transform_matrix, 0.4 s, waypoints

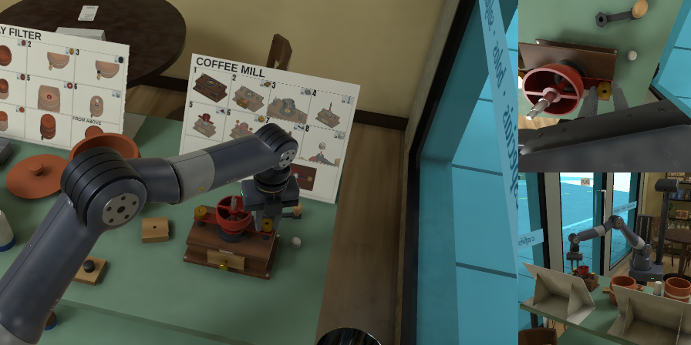R 396 -499 118, 0 1 -100, 10 -100 -1, 26. Base. Camera -310 -381 995, 70 -9 -71, -9 -100 4
matrix: 0.995 0.095 0.004 0.396 0.095 -0.995 0.006 -0.499 0.005 -0.006 -1.000 0.118; gripper: 0.026
base: 0.000 0.000 0.000

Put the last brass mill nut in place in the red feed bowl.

matrix: 0.813 -0.582 0.005 0.396 -0.582 -0.813 0.005 -0.499 0.001 -0.007 -1.000 0.117; gripper: 0.040
